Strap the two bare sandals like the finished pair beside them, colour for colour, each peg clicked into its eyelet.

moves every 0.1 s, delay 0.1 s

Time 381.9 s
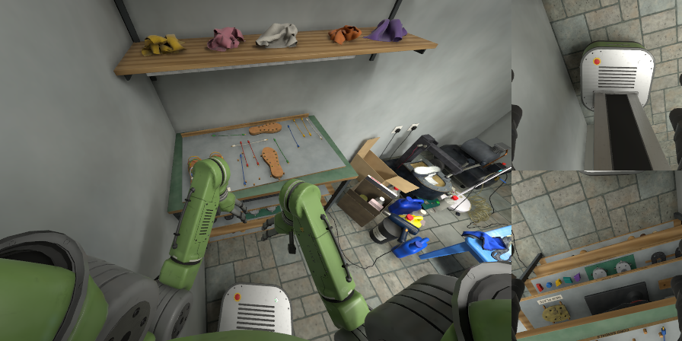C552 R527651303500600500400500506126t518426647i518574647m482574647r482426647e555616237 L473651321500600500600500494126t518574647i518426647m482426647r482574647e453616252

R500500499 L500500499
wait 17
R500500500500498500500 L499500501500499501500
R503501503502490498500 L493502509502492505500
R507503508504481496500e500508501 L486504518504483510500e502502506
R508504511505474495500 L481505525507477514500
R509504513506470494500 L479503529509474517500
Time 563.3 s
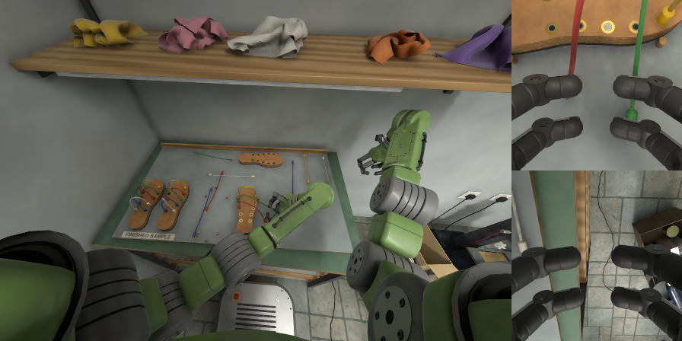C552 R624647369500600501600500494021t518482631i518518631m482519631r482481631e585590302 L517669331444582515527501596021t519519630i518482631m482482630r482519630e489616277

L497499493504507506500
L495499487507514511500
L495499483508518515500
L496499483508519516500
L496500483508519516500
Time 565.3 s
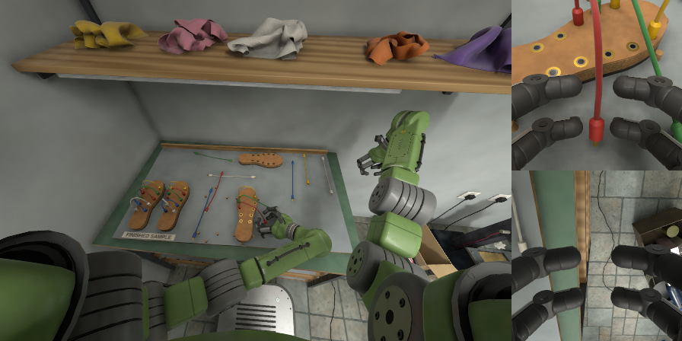C552 R624648369500600501600500494021t518482631i518518631m482519631r482481631e585591302 L508675328433552553562500578021t519519630i518482631m482482630r482519630e481625263

Lt500497500i500503500m500502500r500497500
Lt500494500i500505500m500505500r500495500
L498499499
Li500505500m500505500r500495500
Lt500498500i500505500m500505500r500495500
Lt500498500i500505500m500505500r500495500
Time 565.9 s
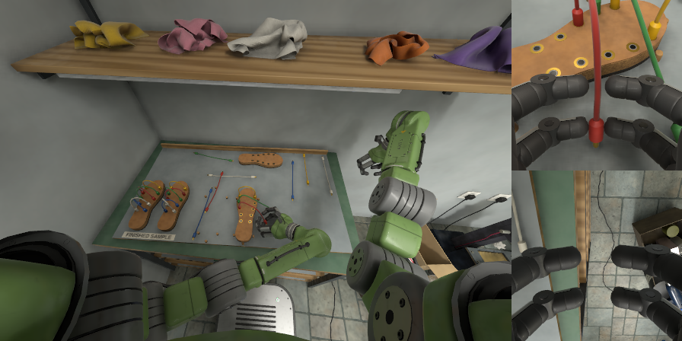C552 R624648369500600501600500494021t518482631i518518631m482519631r482481631e585591302 L508675328433552553562500578010t519513630i518487631m482487630r482514631e481625263

Lt500497500i500505500m500499500r500500499
Lt500496500i500505500r500501499
L499500499t500496500i500505500m500499499
Lt500496500i500505500
Lt500495499i500506499
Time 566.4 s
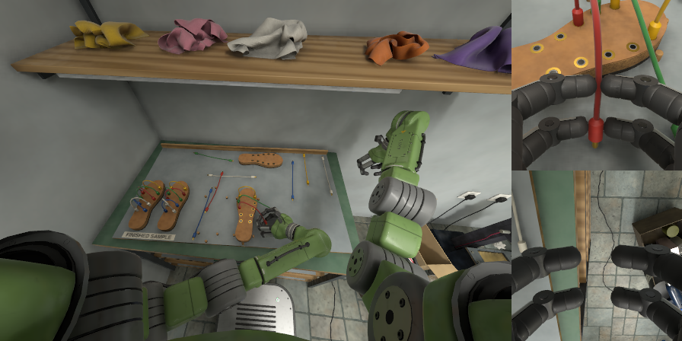C552 R624648369500600501600500494021t518482631i518518631m482519631r482481631e585591302 L508675328433552553562500578002t519510631i518492632m482486631r482514630e481625263

Lt500499499i500503498m500501500r500499500
Lt500489491i500518486m500517490r500483490
Lt499479482i500530471m500530477r500470477
Lt499473475i500536460m500535466r500465466
Lt500475477i500535462r500466468
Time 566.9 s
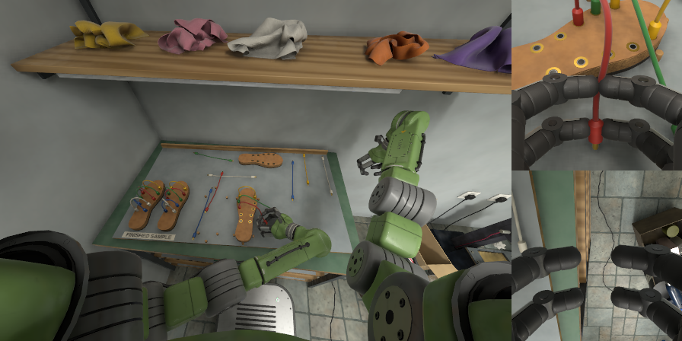C552 R624648369500600501600500494021t518482631i518518631m482519631r482481631e585591302 L508675328433552553562500578000t518508630i518494630m482489629r482510628e481625263

Lt501476479i500535465m500534469r500467471
Lt502476480m500534470
Lt500477481i500532468
L499498499500501501500i500532467
L499493501502502502500
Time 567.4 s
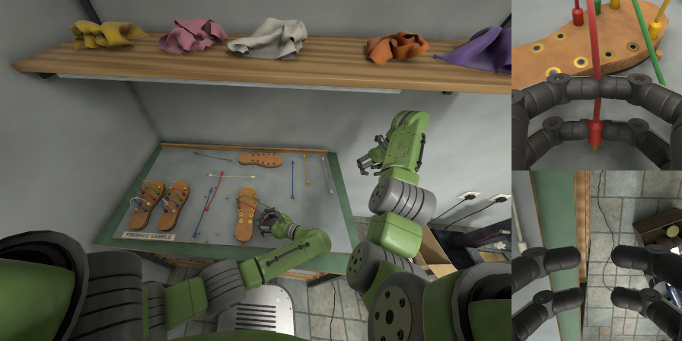C552 R624648369500600501600500494021t518482631i518518631m482519631r482481631e585591302 L508675328433552553562500578000t519505629i518496628m482489628r482510627e481625263

L499487503505504503500
L498478508509509506500t500478480i500534466
L495472514513513510500t500478479i500534465
L490474520516516513500
L487482524518518514500t499477479
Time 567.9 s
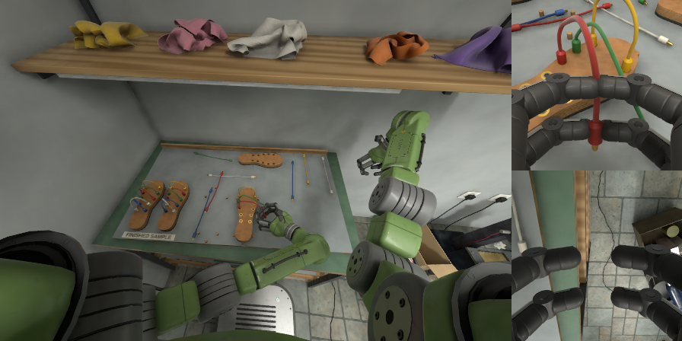C552 R624648369500600501600500494021t518482631i518518631m482519631r482481631e585591302 L507665333437536569573497568000t520505629i518496629m482489628r482510627e477625261

L485492526517518514500
L486501526515516513500
L487506524511512510500
L488508521506508506500
L491507514503504503500m500535469r500466471
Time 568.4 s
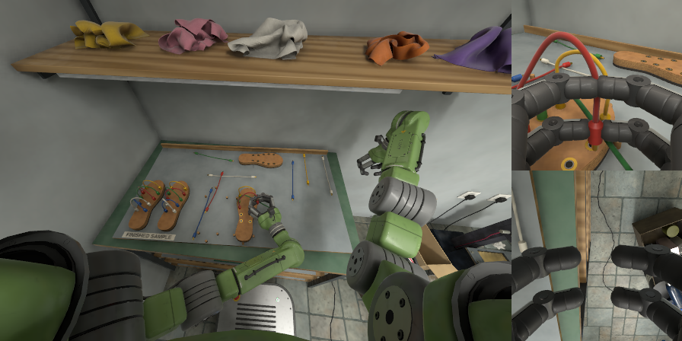C552 R624648369500600501600500494021t518482631i518518631m482519631r482481631e585591302 L501663347454505588589500546000t519504629i518496629m482489628r482510627e467631258

L495505507i500535464
L498502502
L498501500
hold
hold
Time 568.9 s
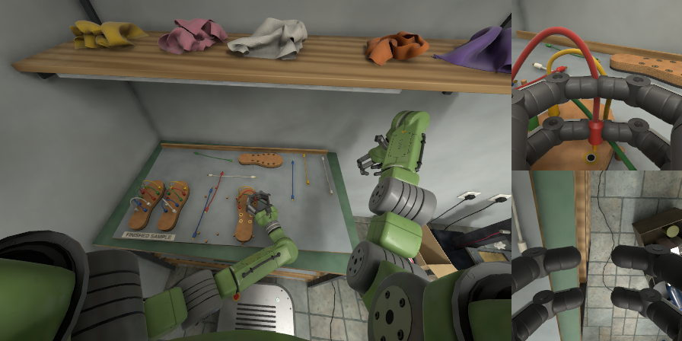C552 R624648369500600501600500494021t518482631i518518631m482519631r482481631e585591302 L499665350456503590590501544000t519504629i518496629m482490628r482510627e465633258

hold
L498501499
L498503499
L498506498
L498508498501500499500
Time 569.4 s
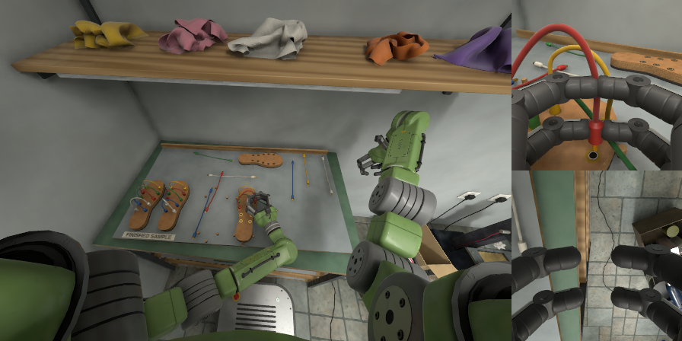C552 R624648369500600501600500494021t518482631i518518631m482519631r482481631e585591302 L499666350456503589590501544000t519504629i518496629m482489628r482510627e465633258

L498510498
L498510499
L498512499
L498513499
L498513499
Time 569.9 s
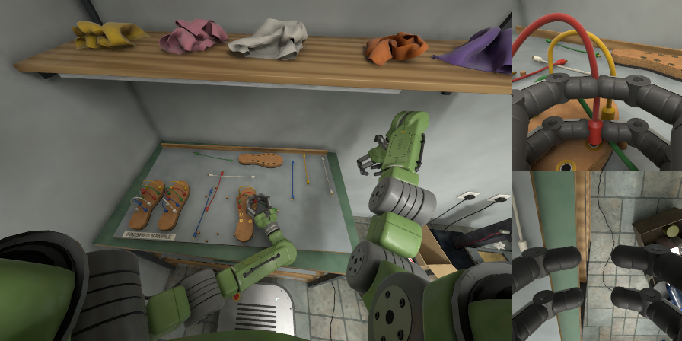C552 R624648369500600501600500494021t518482631i518518631m482519631r482481631e585591303 L499669350456502590590499544000t519504629i518496629m482489628r482509627e467634260

L498512500
L498511499
hold
Lt499477478
hold
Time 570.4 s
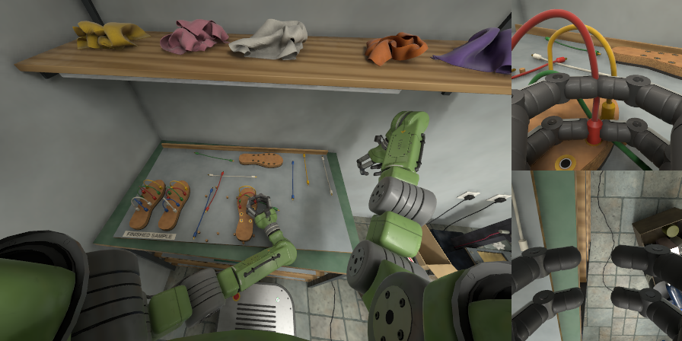C551 R625648370500600501600500494021t518482631i518518631m482519631r482481631e586591303 L500670351456503590590499544000t519504629i518496629m482489628r482509627e468634260

L498510499
L497505499t501484486i500526476m500529479r500475481
L497500499t502499497i500505494m500510495r500493496
L498500500t502511502i500488501m500495502r500507503
Lt501514502i500484501m500492502r500509503
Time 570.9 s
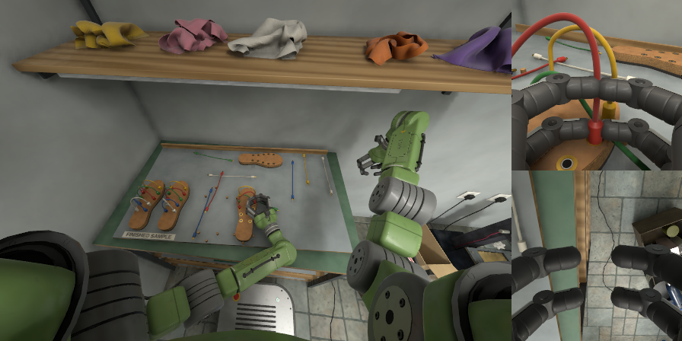C552 R624648369500600501600500494021t518482631i518518631m482519631r482481631e585591303 L499669350456503590590500544000t518507628i518496629m482488629r482510628e466634259

Lt500514503i500482502m500492502r500511503
Lt500507501i500489501m500493501r500511503
Lt500501500i500497500m500498500r500510502
L499499499i500502500r500507502
Lt500498500m500502500
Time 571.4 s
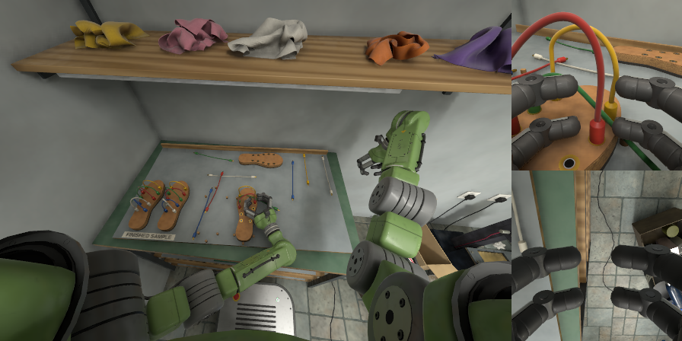C552 R624648369500600501600500494021t518482631i518518631m482519631r482481631e585591302 L499670349456503590590500544025t519520631i518479630m482480631r482522631e466634259

Lr500501501
Lr500499501
hold
L501499496r500497500
L503497491r500496499
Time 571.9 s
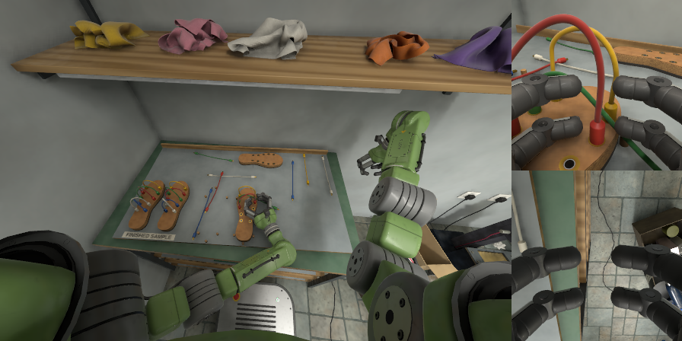C552 R624648369500600501600500494021t518482631i518518631m482519631r482481631e585591302 L499669349456503590590500545021t519518631i518481630m482482631r482522632e466634258

L507492485
L509487480
L510480479499499499500
L510476481498497497500
L515475485494491492500
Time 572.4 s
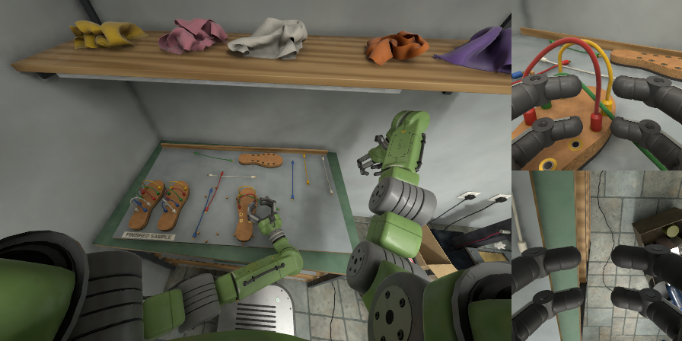C552 R624648369500600501600500494021t518482631i518518631m482519631r482481631e585591302 L503663341455504589589500545021t519518631i518481630m482482631r482519631e465633256

L520478489490484486500
L528483495485477480500
L533490499481473475500
L535497503479472473500
L532504504479472473500
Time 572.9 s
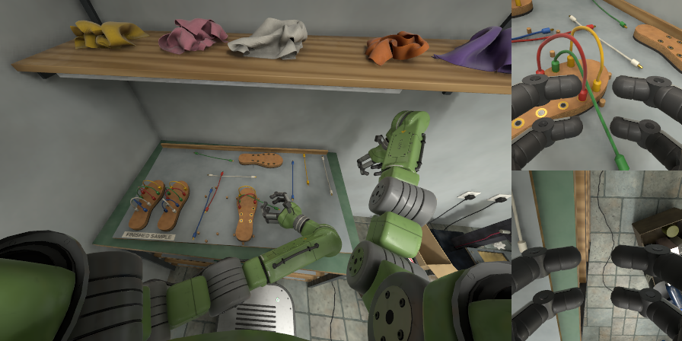C552 R624648369500600501600500494021t518482631i518518631m482519631r482481631e585591302 L516656337435541564566489574021t519518631i518481630m482482631r482519631e483623264

L525509505480474475500
L517514505481476477500e521478537
L505521505485481481500e507489529
L496524504489486485500
L491521502494493491500
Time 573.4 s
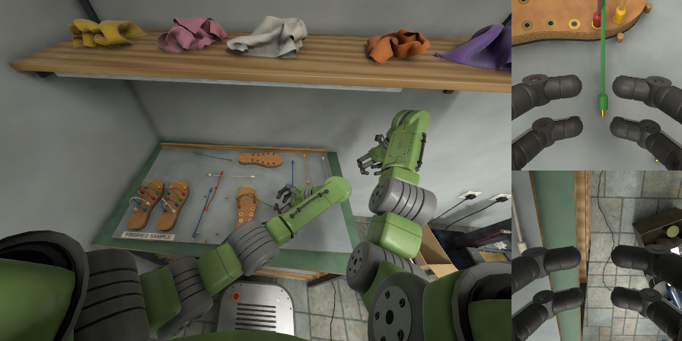C552 R624647369500600501600500494021t518482631i518518631m482519631r482481631e584591301 L525665338440578518527498596021t519518631i518481630m482482631r482519631e499609282

L492513501
L495506500
L497502499
hold
hold
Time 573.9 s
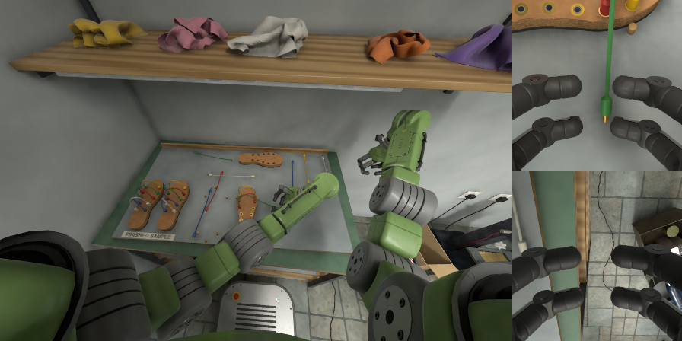C552 R624647369500600501600500494021t518482631i518518631m482519631r482481631e585591302 L523670339444582513523500597021t519518631i518481630m482482631r482519631e496613284

L497501502499500495500
L495505504498500490500
L491509506497501485500
L490513507496501483500
L490516506497501487500
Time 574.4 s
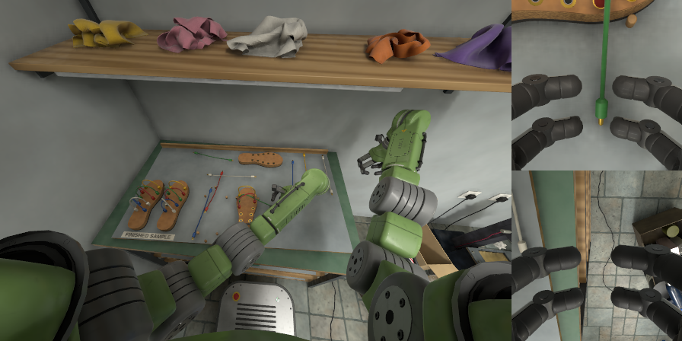C552 R624647369500600501600500494021t518482631i518518631m482519631r482481631e585591302 L521673341458590510524500597021t519518631i518481630m482482631r482519631e491617283

L492516503499501493500
L494512501500500497500
L496508500
L498503500500500500500
hold
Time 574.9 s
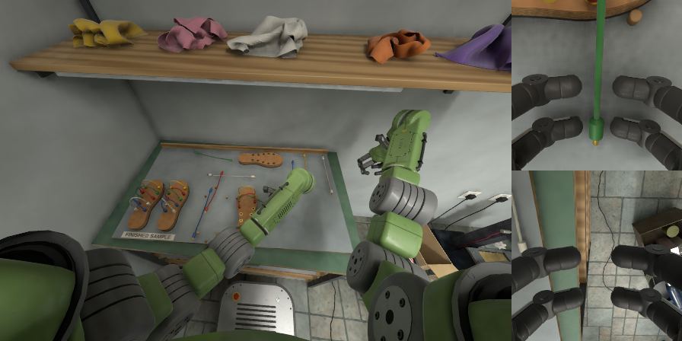C552 R624647369500600501600500494021t518482631i518518631m482519631r482481631e585591302 L519680342467594508524500597021t519518631i518481630m482482631r482519631e485624282

hold
Lt500498500i500502501m500503500r500497500
Lt500496500i500504501m500505500r500494500
Lt500496500i500505500m500505500
Lt500496500i500505500m500505500r500494500
Lt500497500i500505500m500505500r500494500
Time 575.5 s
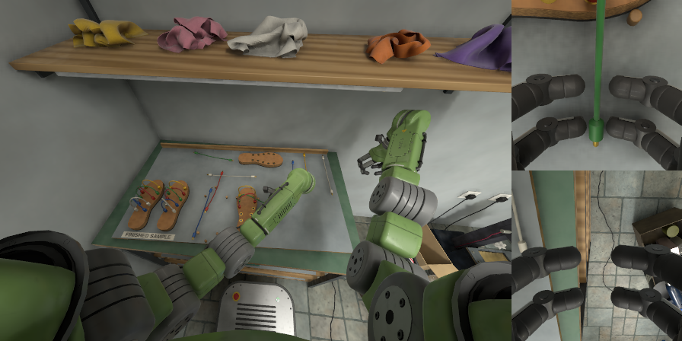C552 R624647369500600501600500494021t518482631i518518631m482519631r482481631e585591302 L519680343467594508524500597015t519515631i518484631m482485631r482515631e485624283

Lt500497500i500505500m500505500r500494500
Lt500497500i500505500m500500499r500500499
Lt500496500i500505500m500500499
Lt500496500i500505500
Lt500496500i500505500
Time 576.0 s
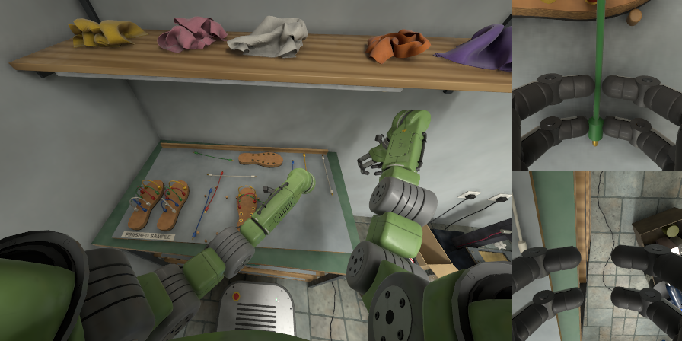C552 R624647369500600501600500494021t518482631i518518631m482519631r482481631e585591302 L519680343467594508524500597003t519510631i518491631m482487631r482513632e485624283

Lt500495499i500506499
Lt500495499i500507499
Lt500494495i500510493m500509495r500491495
Lt500483486i500525479m500525483r500476483
Lt500475476i500535462m500535469r500466469
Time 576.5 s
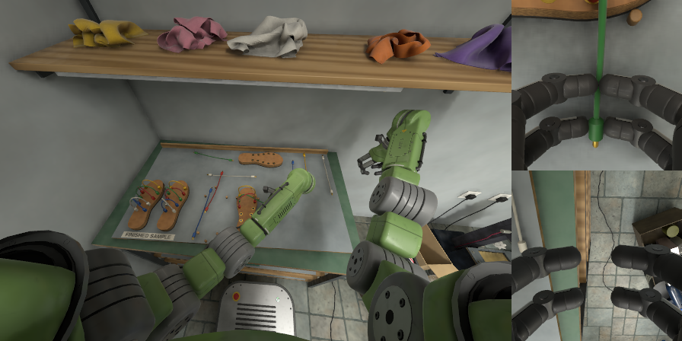C552 R624647369500600501600500494021t518482631i518518631m482519631r482481631e585591302 L519680343467594508524500597000t519509633i518493633m482487631r482512631e485624283

Lt500473475i500536459m500536465r500465466
Lm500535466r500465467
Li500536462m500534468r500465468
Lt499475478
hold
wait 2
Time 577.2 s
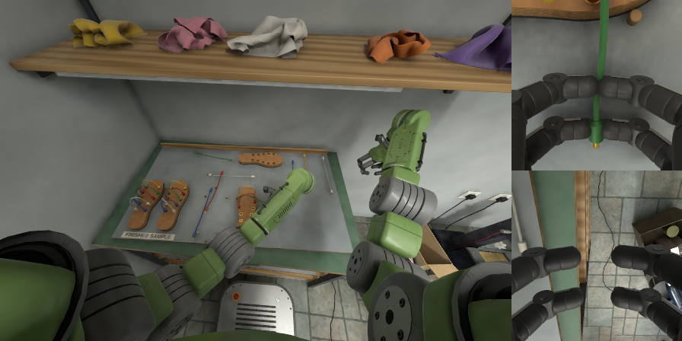C552 R624647369500600501600500494021t518482631i518518631m482519631r482481631e585591302 L519680343467594508524500597000t518507630i518494630m482490629r482510629e485624283

L497492498502502502500
L495484498505505505500
L493474496508508509500
L491467495510511512500
L488462493513515516500
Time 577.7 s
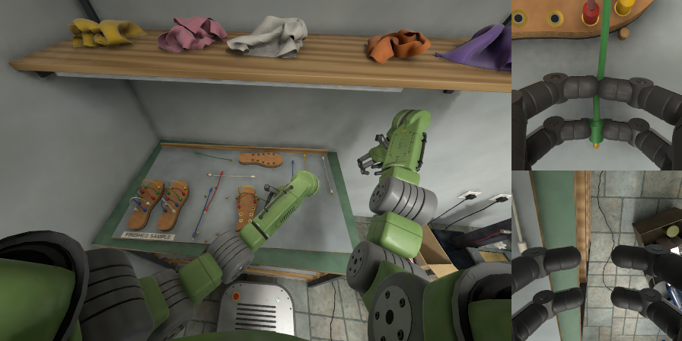C552 R624647369500600501600500494021t518482631i518518631m482519631r482481631e585591301 L517672342460590519533495594000t518507630i518494630m482490629r482510629e484622279

L485462492516517519500
L484467492517517520500
L483474492516517521500
L483482491517517522500
L482487491518517522500
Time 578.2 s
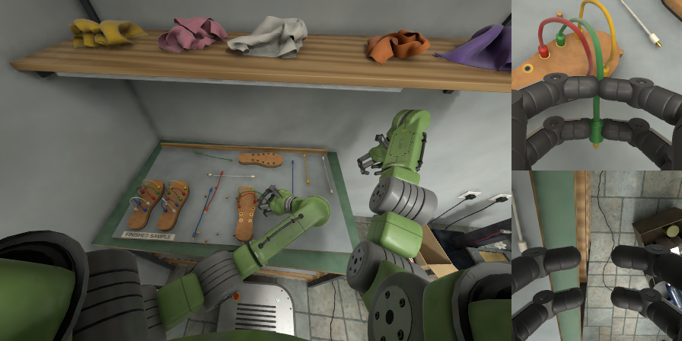C552 R624647369500600501600500494021t518482631i518518631m482519631r482481631e585591302 L509655340445563555562487577000t518507630i518494630m482490629r482510629e478622267

L482493491519517523500
L483498492519517523500
L485504493518515522500
L486508496517513519500
L488515501513510515500
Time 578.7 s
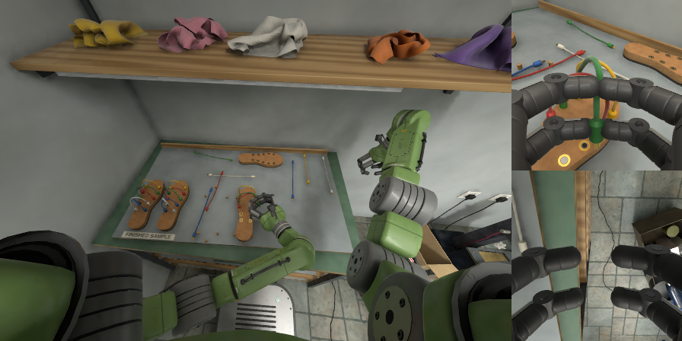C552 R624647369500600501600500494021t518482631i518518631m482519631r482481631e585591302 L501652337450520584585495552000t517507630i518495630m482490629r482510629e464629255

L489521505509507510500
L491523508505503505500
L493521509502501502500
L495516507
L496511504
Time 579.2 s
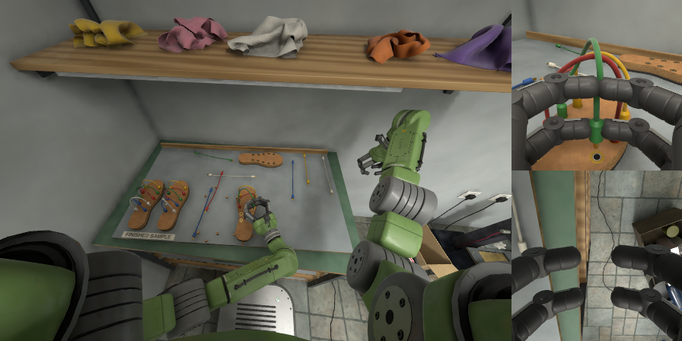C552 R624647369500600501600500494021t518482631i518518631m482519631r482481631e585591302 L497662341455503589589501545000t517507630i518495630m482490629r482510629e459634254

hold
hold
hold
L500501499
L500503500
L500506500
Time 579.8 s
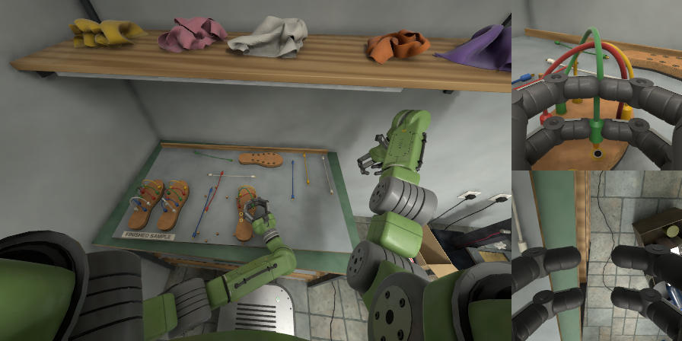C552 R624647369500600501600500494021t518482631i518518631m482519631r482481631e585591302 L497664342455504589590500545000t517507630i518495630m482490629r482510629e459635254

L499509500
L499510500
L499511499
L499512499499500501500
L498513499
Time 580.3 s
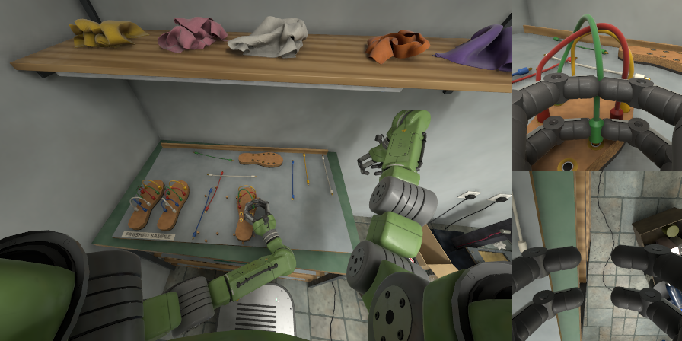C552 R624647369500600501600500494021t518482631i518518631m482519631r482481631e585591302 L497667342456503590590500545000t517507630i518495630m482490629r482510629e461636255

L498511500
L498511499
hold
L497511500
Lm500535467
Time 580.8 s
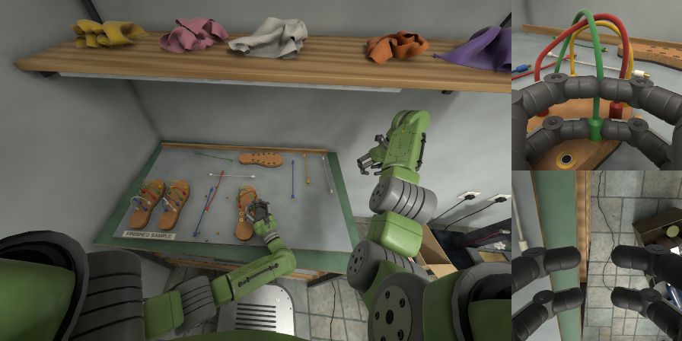C551 R625647370500600501600500494021t518482631i518518631m482519631r482481631e586591303 L498669343456503590590501544000t517507630i518495630m482489629r482510629e462636257

hold
L497510500i500535464m500535468
L497505500t501482485i500527476m500528478r500473478
L497501500t501498496i500506493m500510494r500491494
L498500500t501510500i500489500m500494501r500507501
L498500500t501512501i500485501m500492502r500509502
Lt500512502i500484502m500491502r500510502
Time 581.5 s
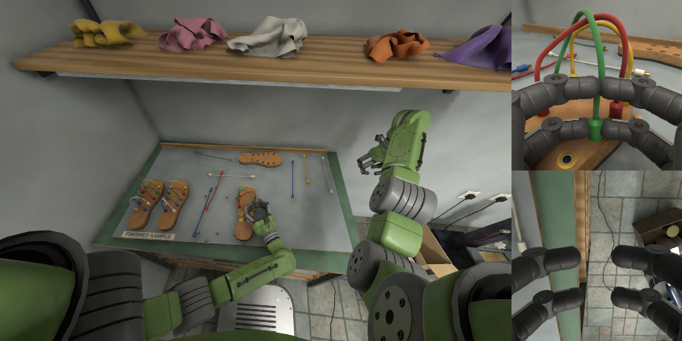C552 R624647369500600501600500494021t518482631i518518631m482519631r482481631e585590303 L497669342456504589590502544000t518509629i518494628m482488629r482511629e461636255

Lt500506501i500491501
Lt500501500i500498500m500498500r500502500
L499499498i500501500m500501500
R498500499 Lr500499500
R492504499 L500499496t500499500r500499500
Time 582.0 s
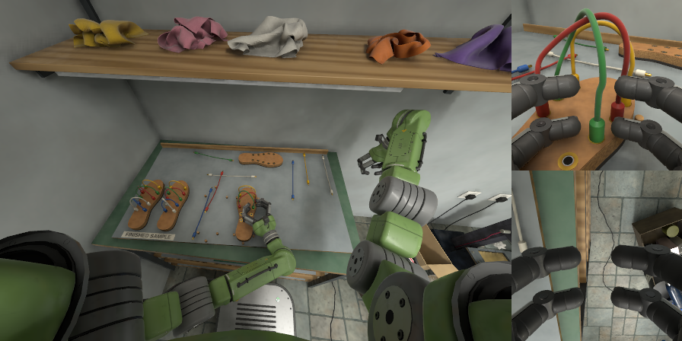C552 R624647369500600501600500494021t518482631i518518631m482519631r482481631e585591302 L497669342455504589590502545023t519519630i518480630m482480631r482520631e461636255

R483509500e492512499 L502497493
R470516501e485520497 L506493487e502497499
R460521501e480525496 L508488481e502494498
R457525501499500500500 L509481479500500499500
R459528501 L507474482498499498500
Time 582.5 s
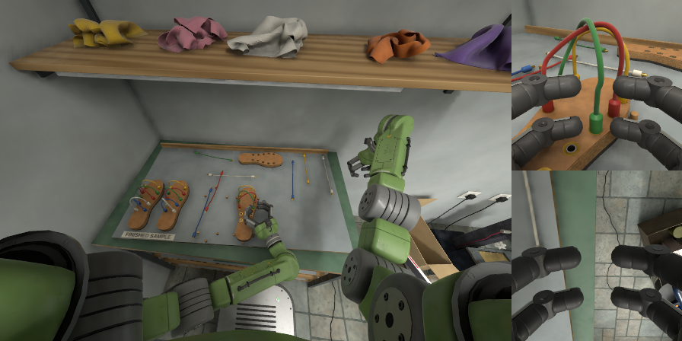C552 R614653370500600501600500494021t518482631i518518631m482519631r482481631e579598300 L500666337456504589590502544022t519519630i518481630m482481631r482519631e461635254

R462532502 L503466493494498495500
R466534501 L497462504490498493500
R475529500 L489460517486497490500
R484520500 L483461527483496487500
R493510500 L479462536481495486500
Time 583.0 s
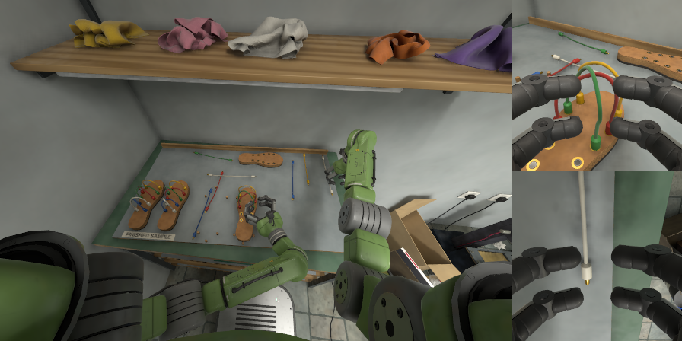C552 R596670371500600500600500494021t518482631i518518631m482519631r482481631e570609298 L500650336455521587588499547022t519519630i518481630m482481631r482519631e457629253

R498503499 L477464541480495486500
L476468543480495486500
L476471543481495486500
L476474543481495487500e521479542
L476476543480494487500e520478554
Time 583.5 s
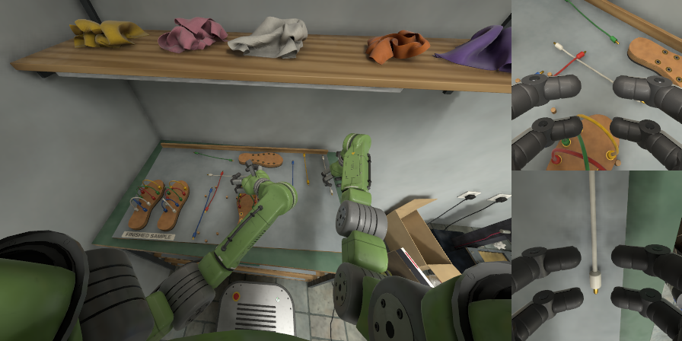C552 R595672371500600500600500494021t518482631i518518631m482519631r482481631e569610298 L489634356458560568583495556022t519519630i518481630m482481631r482519631e463620262

Re500501501 L476477543478493486500e516469562
L477477541478493485500
L482481530483495488500
R499499499 L488488517489497492500
L494495505494499496500
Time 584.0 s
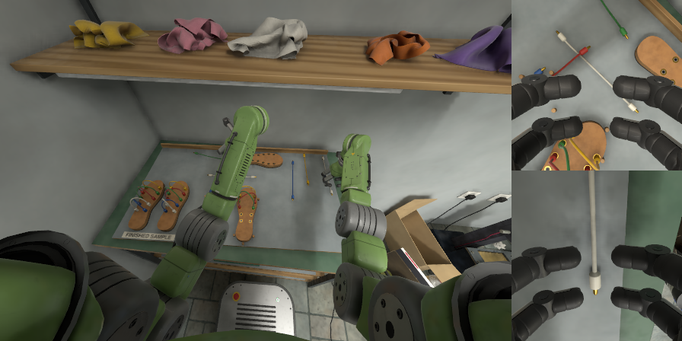C552 R594673370500600500600500494021t518482631i518518631m482519631r482481631e569611297 L478624376469588537575499566022t519519630i518481630m482481631r482519631e470604289

hold
hold
hold
hold
hold
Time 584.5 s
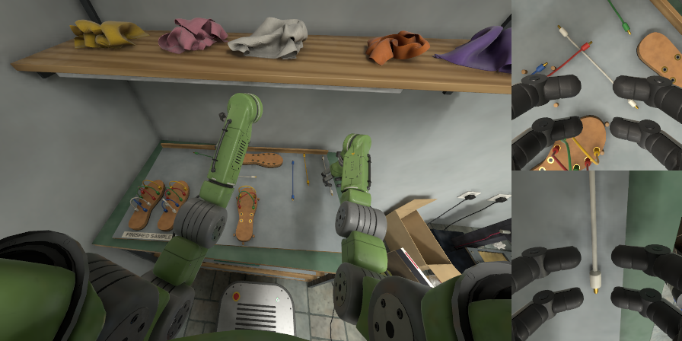C552 R595673371500600500600500494021t518482631i518518631m482519631r482481631e569611297 L477623378472591532575500567022t519519630i518481630m482481631r482519631e469600293

R499500500 L499499500
hold
L499500499
hold
hold
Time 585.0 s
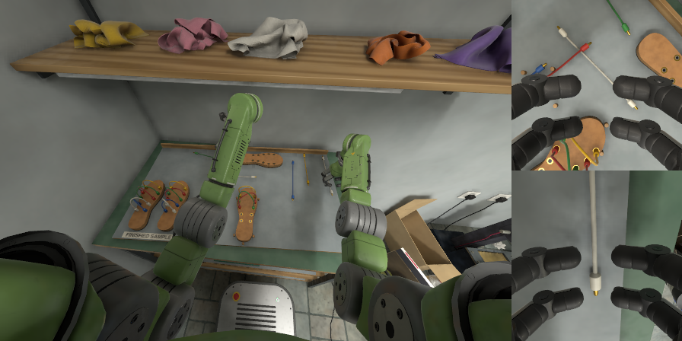C552 R595673371500600500600500494021t518482631i518518631m482519631r482481631e569611297 L477623378472591532575500566022t519519630i518481630m482481631r482519631e469600293

R500499499
R500502498
R499505496
R498510494e499511498
R498515493e499513496
R498518493
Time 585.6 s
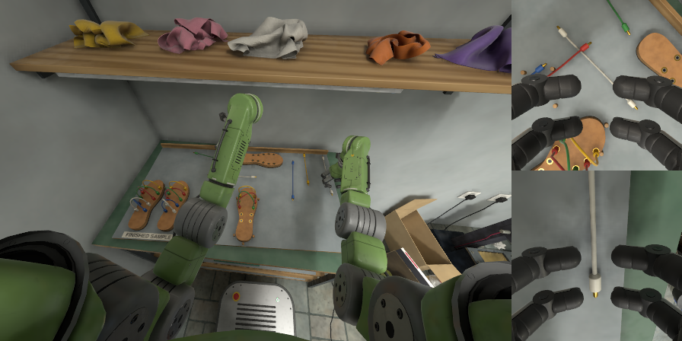C552 R595675370500600500600500494021t518482631i518518631m482519631r482481631e569613296 L477623378472591532575500567022t519519630i518481630m482481631r482519631e469600293

R498515496
R499512497
R499508499
R499504499
hold
